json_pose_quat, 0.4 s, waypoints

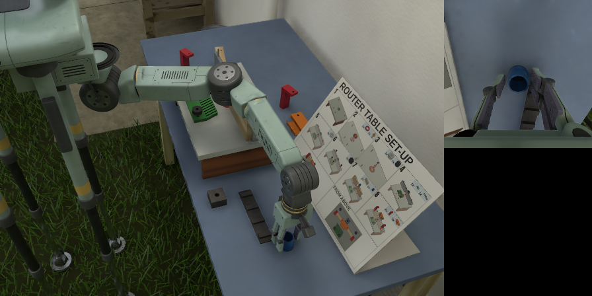R 619 -497 34, 0 0 -100, -99 -12 0, 48. Base. Camera 249 -1058 1030, 22 67 -71, 95 -30 1
{"arm": {"position": [0.619, -0.497, 0.034], "rotation": [0.002, -0.749, 0.663, 0.001], "gripper": 0.048}, "base": [0.000, 0.000, 0.000]}

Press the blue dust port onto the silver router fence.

{"arm": {"position": [0.619, -0.497, 0.028]}}
